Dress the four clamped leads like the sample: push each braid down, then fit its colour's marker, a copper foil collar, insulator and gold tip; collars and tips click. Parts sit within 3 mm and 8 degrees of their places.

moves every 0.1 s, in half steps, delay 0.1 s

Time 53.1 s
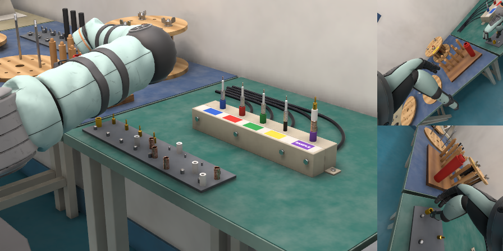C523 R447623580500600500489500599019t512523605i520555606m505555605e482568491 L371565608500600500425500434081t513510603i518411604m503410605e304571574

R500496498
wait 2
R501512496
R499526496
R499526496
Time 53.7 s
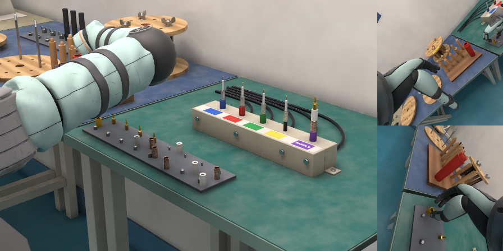C523 R447626580500600500490500599019t512523605i520555606m505555605e482569491 L371565608500600500425500434081t513510603i518411604m503410605e304571574

R501520496
R499510496
hold
hold
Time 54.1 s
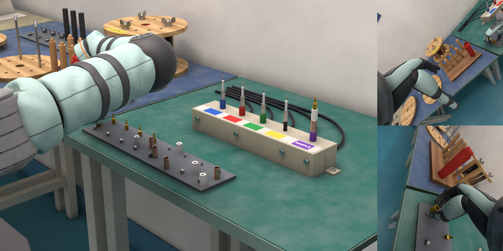C523 R447630580500600500490500599019t512523605i520555606m505555605e482572491 L371565608500600500425500434081t513510603i518411604m503410605e304571574

hold
R500496498t501508500i500494500m500495500
hold
Rt500508500i500494500m500495500
Rt500507499i500494499m500494499
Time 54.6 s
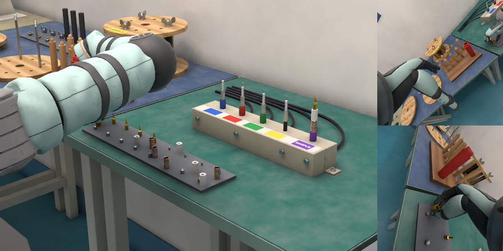C523 R447630580500600500490500599010t513529605i520551606m505551606e482572491 L371565608500600500425500434081t513510603i518411604m503410605e304571574

Rt500502499i500498500m500496500
Rt501506498i499497499m500498499
Rt501510496i499497498m500498498
Rt501510497
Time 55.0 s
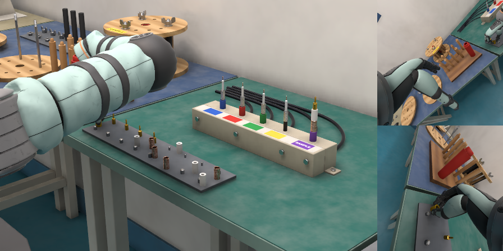C523 R447630580500600500490500599007t513530605i520549606m505549606e482572491 L371565608500600500425500434081t513510603i518411604m503410605e304571574

Ri499496498m500496498
Ri499495499
R501482496500502500500
R503458495500506500500
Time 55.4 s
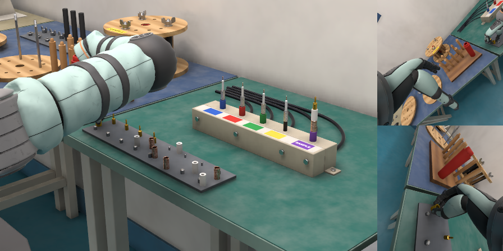C523 R447629580500600500490500599006t513531605i520550605m505550605e482572491 L371565608500600500425500434081t513510603i518411604m503410605e304571574

R515436487500512500500
R538422475500520500500
R558422465500526500500
R574434456500528500500e536462454
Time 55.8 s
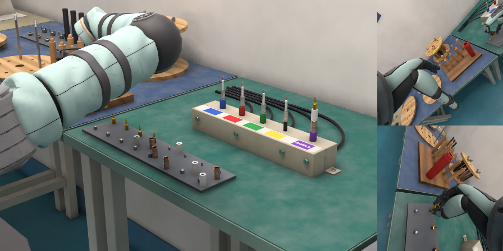C523 R453615576500600500502500600006t513531605i520549606m505550605e485563488 L371565608500600500425500434081t513510603i518411604m503410605e304571574

R585448452500530500500
R591458453500530500500
R593464453498528500500
R593472451498528500500
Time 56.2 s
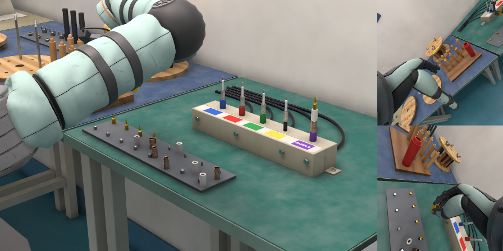C523 R472605567500600501524499597006t513531605i520549606m505550605e493555475 L371565608500600500425500434081t513510603i518411604m503410605e304571574

R593476451500528500500
R595480452500528500500
R597484454498528500500
R600486457498528498500
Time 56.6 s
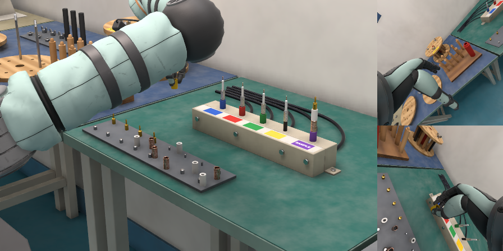C523 R494600556499600500545500589006t513531605i520549606m505550605e499552463 L371565608500600500425500434081t513510603i518411604m503410605e304571574

R600488459500528498500
R600490459500528500500
R601492463500528500500
R602494467500528498500
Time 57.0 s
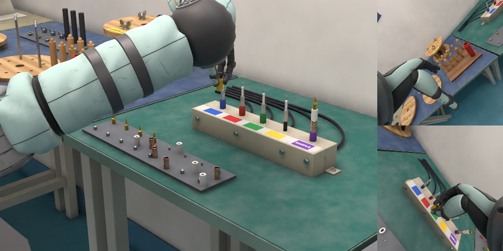C523 R516598548499600500563500578006t513531605i520549606m505550605e503551455 L371565608500600500425500434081t513510603i518411604m503410605e304571574

R604498472500524498500
R602500480500518500500
R588502489500512500500
R564502496
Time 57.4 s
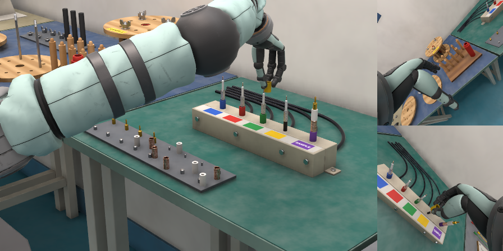C523 R539599543499600500575501566006t513531605i520549606m505550605e504554454 L371565608500600500425500434081t513510603i518411604m503410605e304571574

R539500500
R515500499
hold
R498496498500500498500
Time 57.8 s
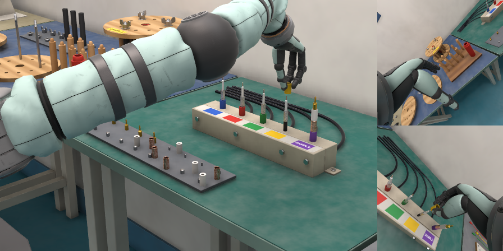C523 R547600543499600500576500565006t513531605i520549606m505550605e504557457 L371565608500600500425500434081t513510603i518411604m503410605e304571574

hold
R498506498
R497522495
R495536495
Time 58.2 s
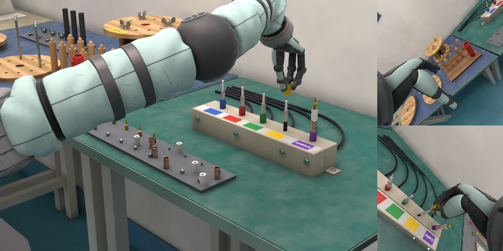C523 R546601543500600500576500565006t513531605i520549606m505550605e504557457 L371565608500600500425500434081t513510603i518411604m503410605e304571574

R497544495
R499550496
R501556496
R498550498
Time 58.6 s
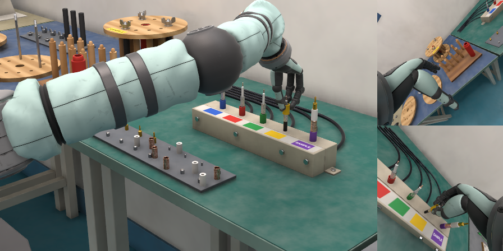C523 R546612543500600500576500565006t513531605i520549606m505550605e505561456 L371565608500600500425500434081t513510603i518411604m503410605e304571574

R498538498
R498522498
R498508498
hold
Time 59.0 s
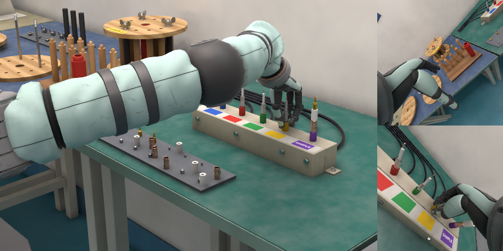C523 R546620543500600500576500565006t513531605i520549606m505549605e506566456 L371565608500600500425500434081t513510603i518411604m503410605e304571574

hold
Rt500504499i499498499m500498499
Rt499500500i500499500m500499500
Rt500499500i500501500m500501500
Rt500499500i500502500m500502500
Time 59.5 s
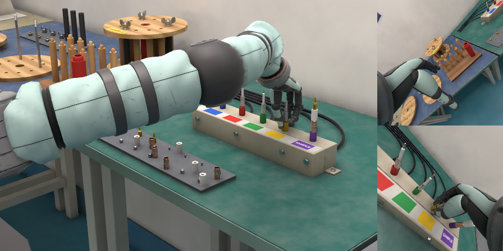C523 R546620543500600500576500565007t513530605i520549606m506550605e506566456 L371565608500600500425500434081t513510603i518411604m503410605e304571574

Rt500498500i500503500m500503500
Rt500497500i500503500m500504500
Rt500495500i500504500m500505500
Rm500502500
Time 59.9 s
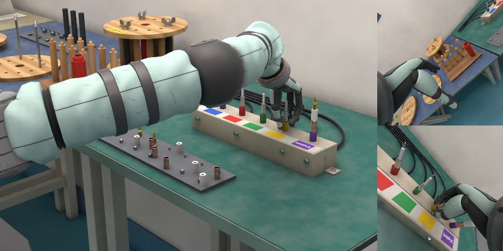C523 R546620543500600500576500565013t513527605i520552606m506553605e506566456 L371565608500600500425500434081t513510603i518411604m503410605e304571574

Rt500498499i500501500
Rm500499500
hold
R501496496
R499482496
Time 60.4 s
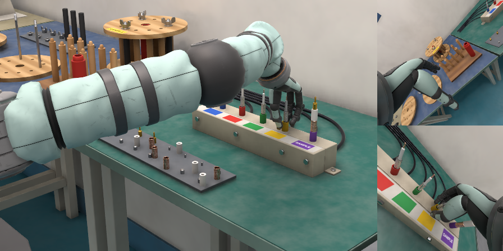C523 R546620543500600500576500565017t513525604i520554606m506554605e506566456 L371565608500600500425500434081t513510603i518411604m503410605e304571574

R499460496
R498440498
R499428496
R493432496
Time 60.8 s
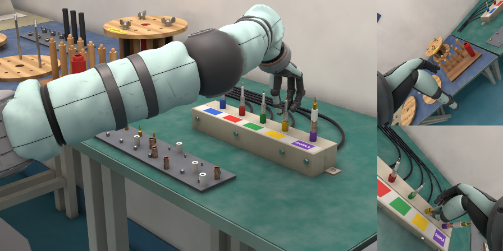C523 R546610543500600500576500565017t513525604i520554606m506554605e505562456 L371565608500600500425500434081t513510603i518411604m503410605e304571574

R484452499
R461472500
R432488503
R412496503
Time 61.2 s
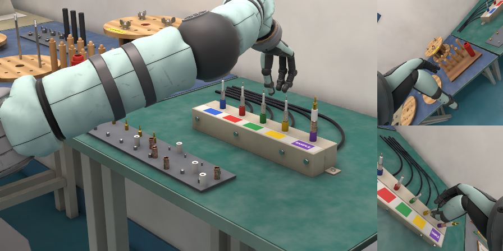C523 R539601543500600500576500565017t513525604i520554606m506554605e504556455 L371565608500600500425500434081t513510603i518411604m503410605e304571574

R404502503
R399508504
R399514506
R401518507e492502521
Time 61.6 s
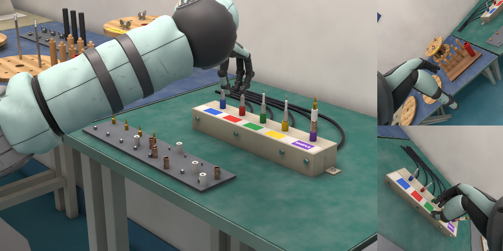C523 R518603545501600500576499565017t513525604i520554606m506554605e503551454 L371565608500600500425500434081t513510603i518411604m503410605e304571574

R401522505e491502527
R403528505
R405532504
R412542503
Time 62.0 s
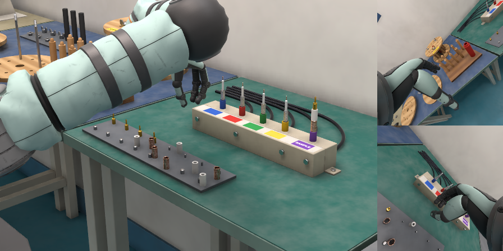C523 R496609547500600500576499565017t513525604i520554606m506554605e500550459 L371565608500600500425500434081t513510603i518411604m503410605e304571574

R420550504
R438550502
R461540500
R480526498
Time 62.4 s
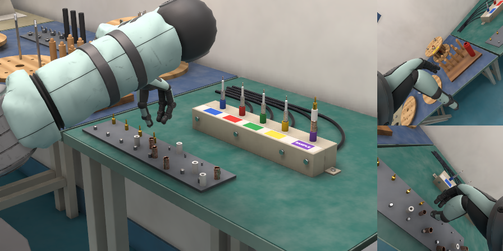C523 R480620548500600500576500565017t513525604i520554606m506554605e497553468 L371565609500600500425500434081t513510603i518411604m503410605e304571574

R493510496
hold
hold
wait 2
R500514498
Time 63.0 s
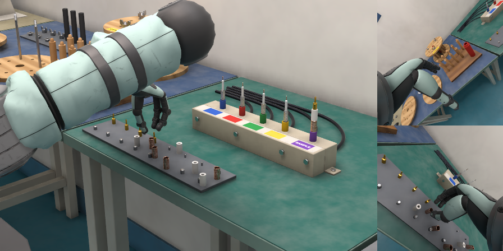C523 R478623548500600500576500565017t513525604i520554606m506554605e496555470 L371565608500600500425500434081t513510603i518411604m503410605e304571574

R500528498
R501526496
R501518496
R498508498
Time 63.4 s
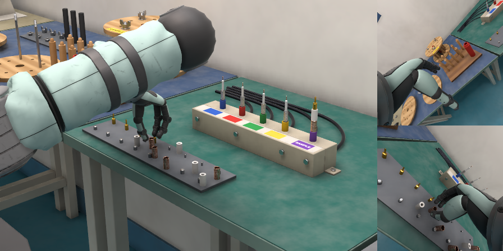C523 R479628548500600500576500565017t513525604i520554606m506554605e497558471 L371565608500600500425500434081t513510603i518411604m503410605e304571574

R498500498
hold
hold
Rt500502500i500496500m500497500
Rt500504500i500494500m500495500
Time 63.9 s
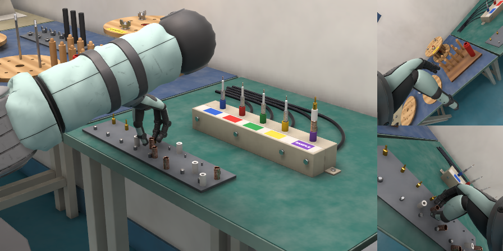C523 R478629548500600500576500565017t513525604i520554606m506554605e497559472 L371565608500600500425500434081t513510603i518411604m503410605e304571574

Ri500494499
Rt500504500i500493499m500495500
Rt500503500i500494500m500495500
Rt500503500m500495500
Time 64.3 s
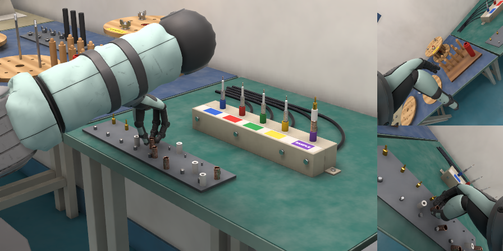C523 R478629548500600500576500565007t513528604i521547605m506549605e497559472 L371565608500600500425500434081t513510603i518411604m503410605e304571574

Rt500501500i499500500m500499500
Rt500505498i499499498m500499498
Rt501507498i499498498m499498498
Rt501508498i499496499m499496498
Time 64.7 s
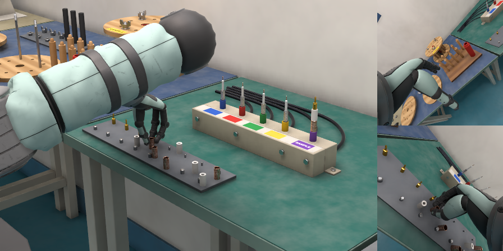C523 R478629548500600500576500565005t513529604i520545605m506548605e497559472 L371565608500600500425500434081t513510603i518411604m503410605e304571574

R500494498
R500474498
R502448498t500506498
R511426504
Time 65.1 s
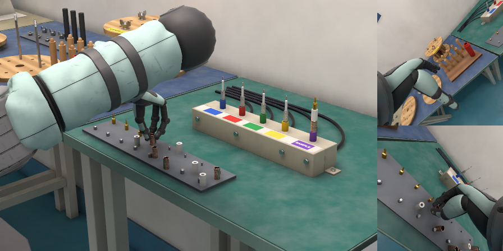C523 R479626548500600500576500565004t513530604i520545606m505547605e497557471 L371565608500600500425500434081t513510603i518411604m503410605e304571574

R522410513
R536414524
R550424536
R564440546
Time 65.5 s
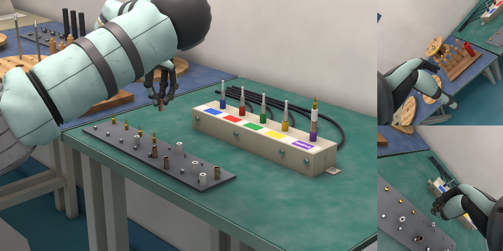C523 R485608553500600500576500565004t513530604i520545606m505547605e495549468 L371565608500600500425500434081t513510603i518411604m503410605e304571574

R571452551
R575466554e487524534
R577478554
R576488556
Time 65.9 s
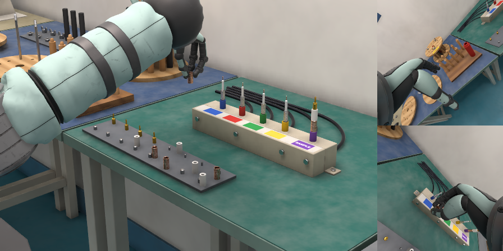C523 R501599565499600499576501565004t513530604i520545606m505547605e492550473 L371565608500600500425500434081t513510603i518411604m503410605e304571574

R573496553
R557502542
R538506526
R518504512
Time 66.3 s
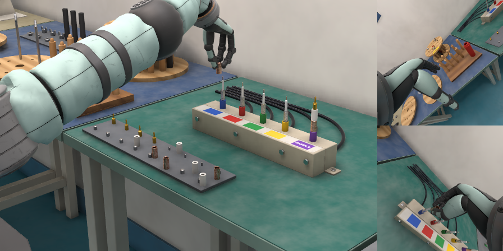C523 R515598576499600500576501566004t513530604i520545606m505547605e485557485 L371565609500600500425500434081t513510603i518411604m503410605e304571574

R506500501
hold
hold
hold
hold
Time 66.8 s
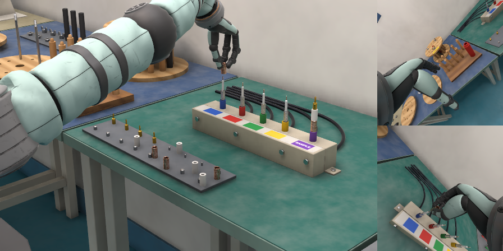C523 R517599577500600500576500565004t513530604i520545606m505547605e482559489 L371565608500600500425500434081t513510603i518411604m503410605e304571574

R497498493
hold
R497498493
hold
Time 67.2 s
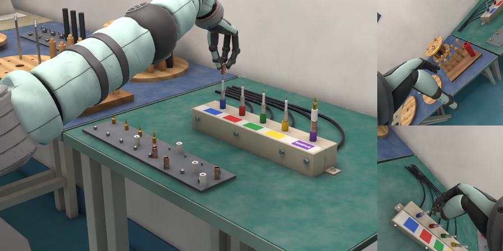C523 R517599577500600500576500565004t513530604i520545606m505547605e483559488 L371565608500600500425500434081t513510603i518411604m503410605e304571574

Rt499506498i499496498
hold
R498504498
R498516498
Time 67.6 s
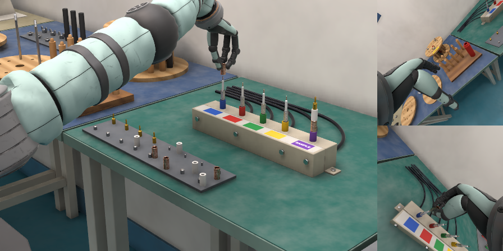C523 R517599577500600500576500565003t512529604i520544605m505547605e483559488 L371565608500600500425500434081t513510603i518411604m503410605e304571574

R498526498
R499530496
R499534496
R499540494
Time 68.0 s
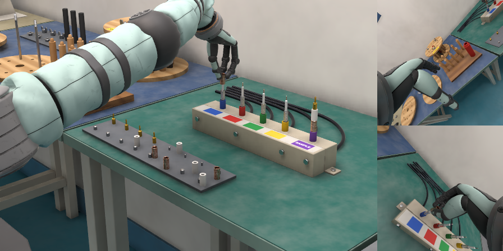C523 R517606577500600500576500565003t511529604i520544605m505547605e484562488 L371565608500600500425500434081t513510603i518411604m503410605e304571574

R499536496
R499526496
R499514496
R499504496
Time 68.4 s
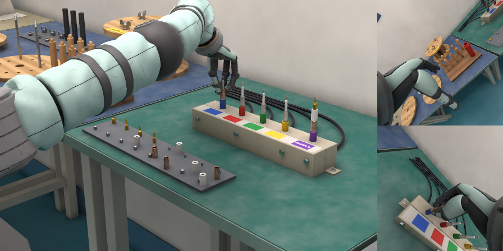C523 R517614577500600500576500565004t511529604i520544605m505547605e485566488 L371565608500600500425500434081t513510603i518411604m503410605e304571574

hold
hold
Rt501505499i499499500m500498500
Rt500502500i500499500m500499500
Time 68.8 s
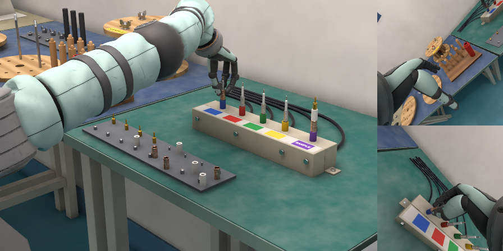C523 R517614577500600500576500565003t511529604i520544605m505547605e485566488 L371565608500600500425500434081t513510603i518411604m503410605e304571574

Rt500499500i500501500m500501500
Rt500499500
Rt500498500i500502500m500502500
R499496496t500497500i500503500m500503500
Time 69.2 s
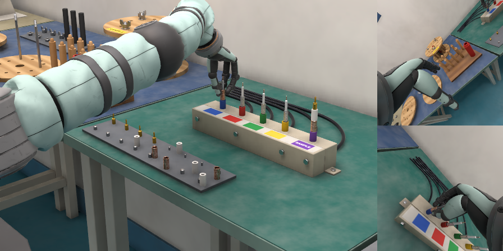C523 R517614577500600500576500565006t511528604i520545605m505548605e485566488 L371565608500600500425500434081t513510603i518411604m503410605e304571574

hold
Rt500499500i500504500m500503500
Rt501501500i500504500
Ri500504500
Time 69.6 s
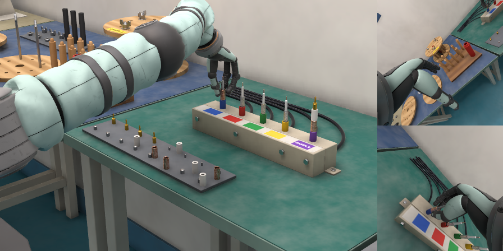C523 R517614577500600500576500565012t511525604i520548605m505551605e485566488 L371565608500600500425500434081t513510603i518411604m503410605e304571574

hold
Rt501500500
R499494496t501500500
R499486496m501500500
R499478494
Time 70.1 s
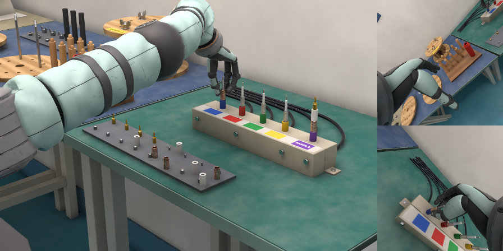C523 R517614577500600500576500565013t512527604i520552605m505552605e485566488 L371565608500600500425500434081t513510603i518411604m503410605e304571574

R496478491
R492484488
R496490491
hold
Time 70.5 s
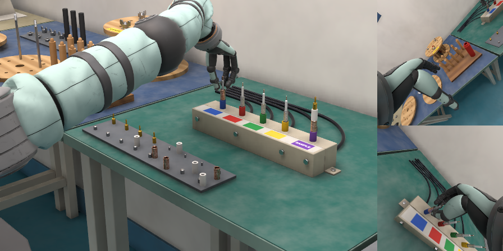C523 R516610576500600500576500565013t513527604i520552605m506552605e486563486 L371565608500600500425500434081t513510603i518411604m503410605e304571574

hold
hold
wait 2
R499494496
hold
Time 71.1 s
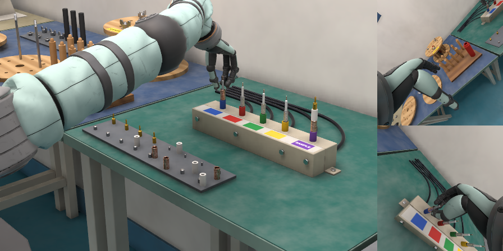C523 R516610576500600500576500565013t513527604i520552605m506552605e486563486 L371565608500600500425500434081t513510603i518411604m503410605e304571574

hold
hold
R501498496t500505500i500496500m500495500
R501500496
R499500494i500496500
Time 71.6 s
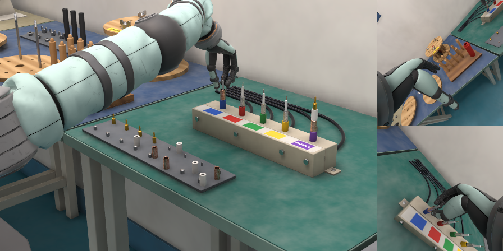C523 R516610576500600500576500565009t513528604i520550605m506550606e486563486 L371565608500600500425500434081t513510603i518411604m503410605e304571574

Rt500504499m499498499
R499500496t501507498i499497499m499496498
R499502496t500500501i500499500m500499500
R499508496t500498501m500500501
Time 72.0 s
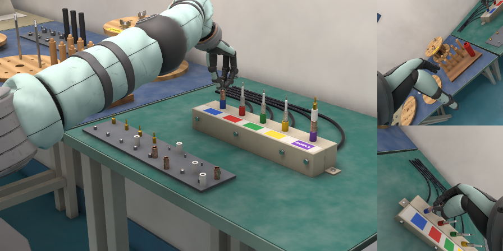C523 R516610576500600500576500565000t513534603i520547605m505546604e486563486 L371565608500600500425500434081t513510603i518411604m503410605e304571574

R499514496m500502501
R499520496i500501501
R499526496
R499528496m501502501
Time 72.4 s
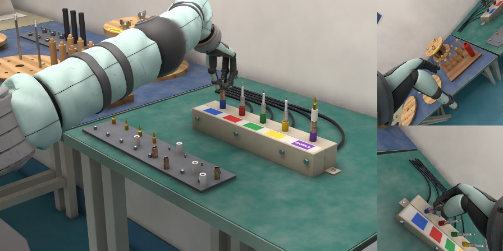C523 R516611576501600501576499565002t513531605i520546605m505546605e486564486 L370564608500600500425500434081t513510603i518411604m503410605e304571574

hold
Ri501502501
Rm500502501
Rt500498500i501505501m500505501
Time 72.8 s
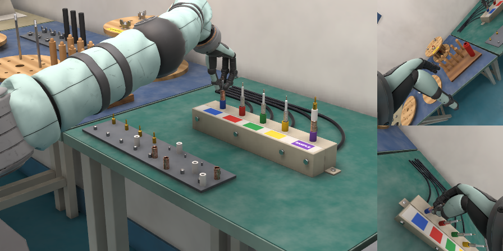C523 R516611576501600502576498565002t513531605i520546605m506546605e487565486 L370565608500600500425500434081t513510603i518411604m503410605e304571574

R499518496t500493500i501511501m500511501
R499512496i501513501m500512501
R501504496i500513501m500512501
R503492496i500513502
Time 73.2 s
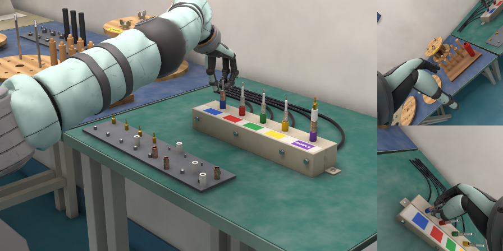C523 R516611576500600501576499565013t513526605i520549604m505553604e487564486 L370565608500600500425500434081t513510603i518411604m503410605e304571574

R500470498i500506501m500503501
R495448493i500497500m500497500
R490450488i500494500m500495500
R485462481
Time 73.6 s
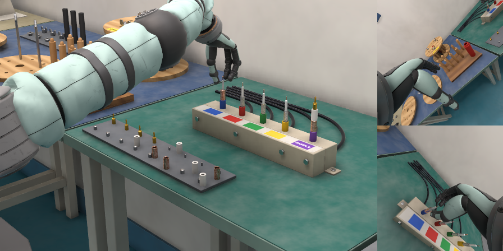C523 R516605576500600500576500565021t513524605i520558606m505558605e486561486 L371565609500600500425500434081t513510603i518411604m503410605e304571574

R469478463
R452492444m500499500
R441502429e539474438
R434512422
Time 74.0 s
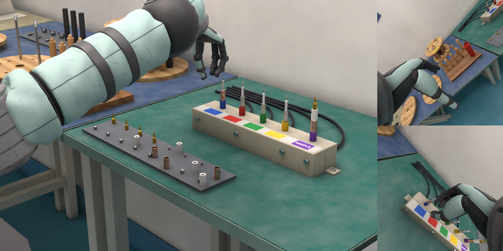C523 R508601567501600501576499565018t513524605i520554606m505555605e491554477 L371565608500600500425500434081t513510603i518411604m503410605e304571574

R432520421
R433526425
R437534428
R438542431
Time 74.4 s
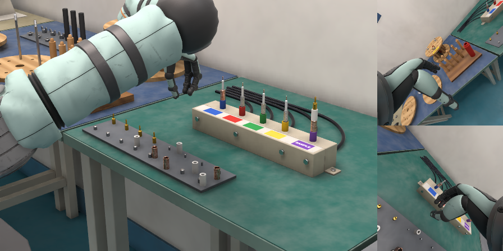C523 R493607551501600501576499565018t513524605i520554606m505554605e497549465 L371564608500600500425500434081t513510603i518411604m503410605e304571574

R445554436
R454560446
R469552463
R482538480
